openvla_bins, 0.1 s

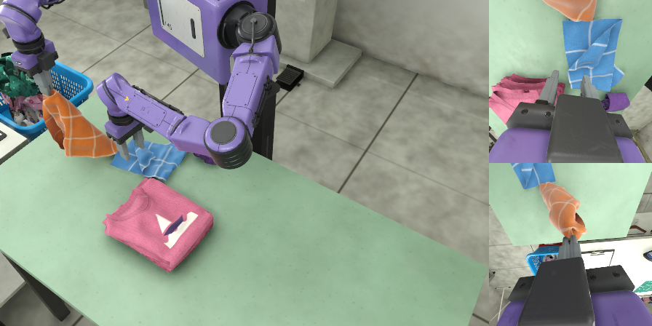R -512 -193 1173, -2 68 73, -45 65 -62, 2. L -313 -38 1264, 0 65 76, 61 -60 51, 45. Base. Camera 1835, 0 -65 -76

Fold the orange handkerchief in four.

129 133 125 124 124 128 0 130 128 128 128 128 128 121 128 128 128
